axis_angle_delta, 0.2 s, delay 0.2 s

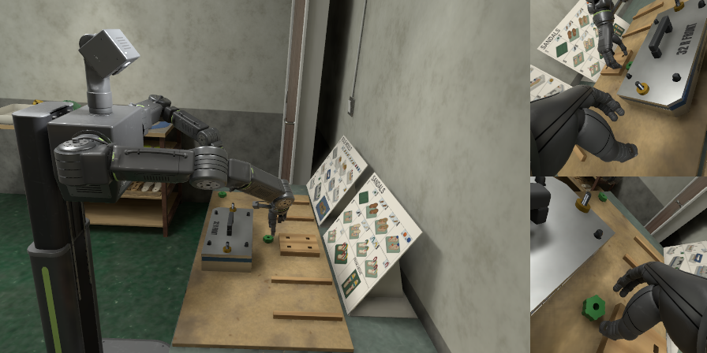R 569 88 65, 0 0 -100, 0 100 0, 45, tips 13 11 104, 20 68 105, 5 68 105, -8 34 55, -18 33 50. L 391 289 128, 0 -1 -100, -84 55 -1, 43, tips 12 -12 105, 20 -67 106, 5 -67 105, -8 -34 55, -18 -33 50. Base. Camera 486 -1097 714, 4 93 -36, 100 -2 6

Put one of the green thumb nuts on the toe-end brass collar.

right position: 0.0 0.0 0.0; gripper: 4.4; thumb: 0.0 0.0 0.0; index: 0.0 -0.1 0.0; middle: 0.0 0.0 0.0; ring: 0.0 0.0 0.0; little: 0.0 0.0 0.0
left position: -1.2 12.7 -4.5; rotation: 0.35 0.09 -0.93 1.6; gripper: 4.4; thumb: 0.0 0.1 0.0; middle: 0.0 0.0 0.0; ring: 0.0 0.0 0.0; little: 0.0 0.0 0.0
base: 0.0 0.0 0.0
